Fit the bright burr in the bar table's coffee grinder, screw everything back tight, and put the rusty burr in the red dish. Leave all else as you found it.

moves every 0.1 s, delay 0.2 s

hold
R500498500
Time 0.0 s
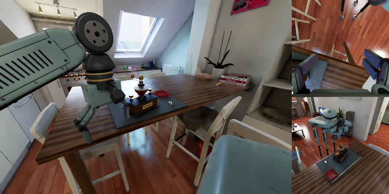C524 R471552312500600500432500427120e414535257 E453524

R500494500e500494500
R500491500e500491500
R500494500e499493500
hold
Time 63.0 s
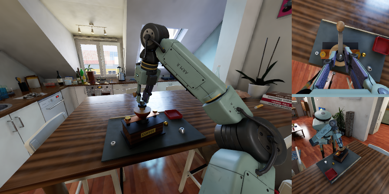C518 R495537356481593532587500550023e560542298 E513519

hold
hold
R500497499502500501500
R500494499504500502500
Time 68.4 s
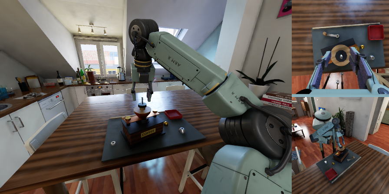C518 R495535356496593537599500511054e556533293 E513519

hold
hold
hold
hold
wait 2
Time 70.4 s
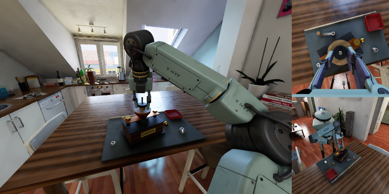C518 R495543354501593538600500498039e560535291 E513519

hold
hold
hold
hold
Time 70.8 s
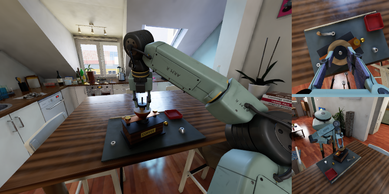C518 R495543354501593538600500498038e560535291 E513519

hold
R501500500500489501500
R502500501499477500500
R503499501499460500500
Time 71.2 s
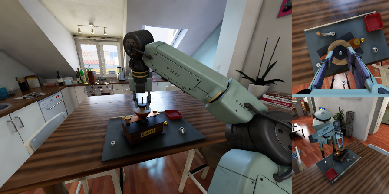C518 R495543354501593538600500499038e560535291 E513519

R504500502500447500500e512531515
R504499503500441500500e506528516
R503499504500441500500e499516514
R502499505500441500500e492505512
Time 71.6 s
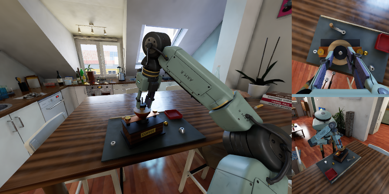C518 R497543354478593530581500559038e564545296 E513519

R501499505500443501500e485499515
R500499504500455501500e485493510
R500499503500470501511e490486500
R499499501500494500500
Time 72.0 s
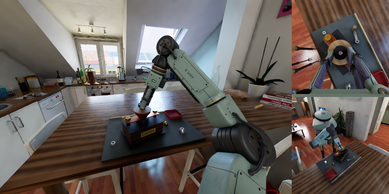C518 R498542356463593504510500599038e561549302 E513519

R500499498500517500500
R500500496500538500500
R500500495500552500500e519477456
R498500495500556500500e511474458
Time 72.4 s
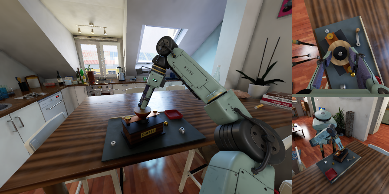C518 R498542356463593505513500599049e560544299 E513519

R496500496500557500500e504485477
R496500497500557501500e497496500
R496500499500557501500e490497511
R496500499500547500500e486495513
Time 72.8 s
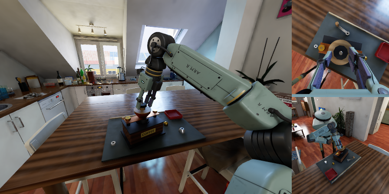C518 R497543354479593530581500559049e565536285 E513519

R496499499500533500488e487492508
R499500500500510500500e496500505
R502500500500488500500
R504500501500467500500
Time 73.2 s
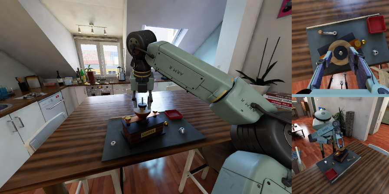C518 R495542354499593537600500503047e561534289 E513519

R504500502500451500500
R504500503500443500500e507533521
R504500504500439500500e500524520
R503500505500441500500e493510516
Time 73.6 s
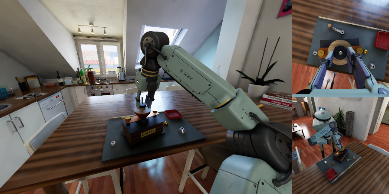C518 R497542354480593531584500555038e564543293 E513519

R502500505500442500500e486503517
R500500504500453500500e485496512
R499500503500468500511e488487502
R499500501501491500500
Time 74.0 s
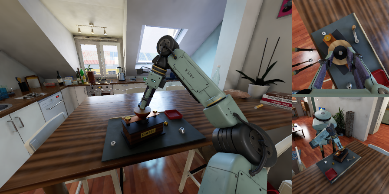C518 R498542356463593504513501599038e561549301 E513519

R500500499501513500500e509491483
R501500497500534500500
R500500495500549500500
R498499494501556500500
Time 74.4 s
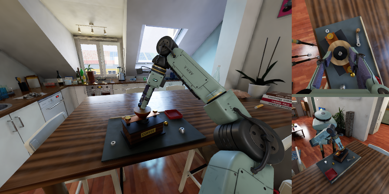C518 R498542356463593504510500599049e560544299 E513519

R497500496500557500500e506483474
R496500497500556501500e498495499
R495501499500557501500e490498512
R496500499500549500500e485495514
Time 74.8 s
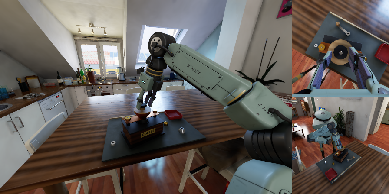C518 R497542354478593530579500561049e565536285 E513519

R496499499500536500500e485491509
R498499500500520500500e491492502
R500500500
hold
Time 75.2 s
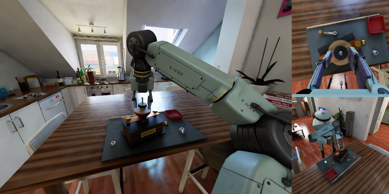C518 R495542354499593538600500503049e561534289 E513519

hold
R501500500500490500488
R502500500500477500500
R504500501500461500500
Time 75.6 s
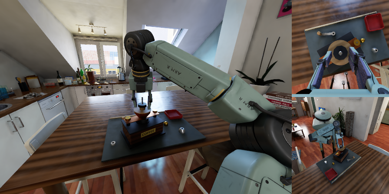C518 R495542354500593537600500501049e560533289 E513519

R505500502500448500500
R504500503499442500500e506531520
R504500504500441500500e498520518
R503500504500440500500e491510517
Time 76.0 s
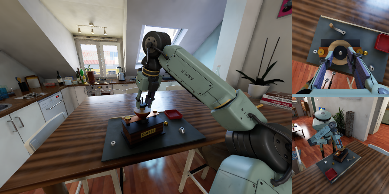C518 R497542354478593530581500559039e564544294 E513519

R502500505500443500500e485502518
R500500504500455500500e485493510
R500500502500471500509e490486499
R500500500500494500500
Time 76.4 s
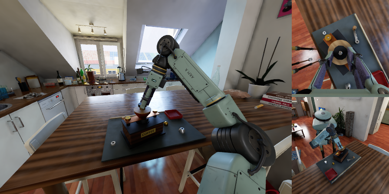C518 R498542356463593504510500599039e561549302 E513519

R500500499500516500500e511489481
R500500497501537500500
R499500495501552500500
R498500494500557500500e511480463
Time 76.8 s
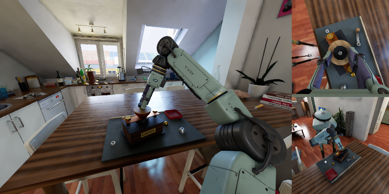C518 R498543356463593504512501599049e560544299 E513519

R496500496500557500500e502486480
R495500497500558500500e495493499
R496500498500556500500e489495511
R496499499500547501500e486494513
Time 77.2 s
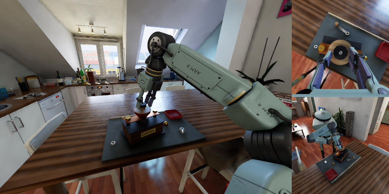C518 R497542354478593530581500558049e565536285 E513519

R497499500500532501489e487492508
R500500500500508500500
R502500500500486500500
R504500500500465500500
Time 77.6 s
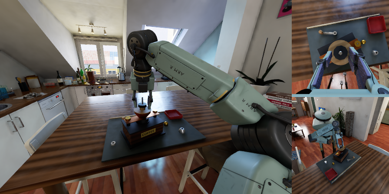C518 R495542354498593537600500504047e561534289 E513519

R504500502500450500500e511537523
R504501503500442500500e506533522
R504501504500441500500e499520517
R503500504500441500500e492509516
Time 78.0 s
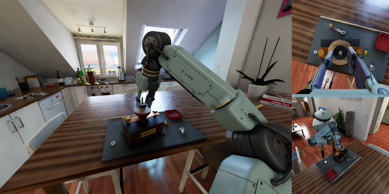C518 R497542354478593531582500558040e564544294 E513519

R502500505500442500500e485502518
R501500504500453500500e484494512
R500500502500470500509e489486500
R500500500500493500500
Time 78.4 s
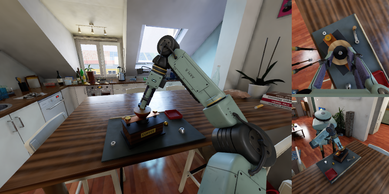C518 R498542356462593504511500599040e561549302 E513519

R500500499501515500500e510490482
R499500497501536499500
R499500495500551499500
R498500495500557500500e513479462
